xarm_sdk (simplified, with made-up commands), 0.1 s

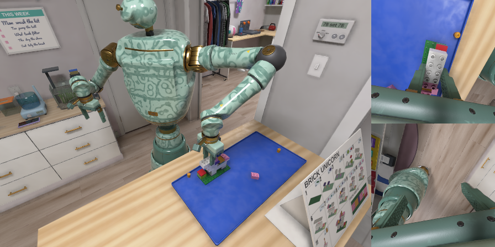R 241 -336 148, -3 0 -100, 0 -100 0, 110. L 331 349 121, 1 1 -100, -60 -80 -1, 30. Base. Camera 826 426 686, -76 -27 -60, -32 95 -3
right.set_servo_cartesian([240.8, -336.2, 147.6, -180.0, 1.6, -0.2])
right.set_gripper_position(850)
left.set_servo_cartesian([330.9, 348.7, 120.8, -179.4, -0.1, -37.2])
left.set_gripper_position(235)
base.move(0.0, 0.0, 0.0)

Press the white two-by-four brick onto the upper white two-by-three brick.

right.set_servo_cartesian([241.3, -335.8, 147.7, -180.0, 1.7, -0.1])
left.set_servo_cartesian([329.3, 349.3, 112.9, -179.6, 0.0, -37.1])
left.set_gripper_position(0)
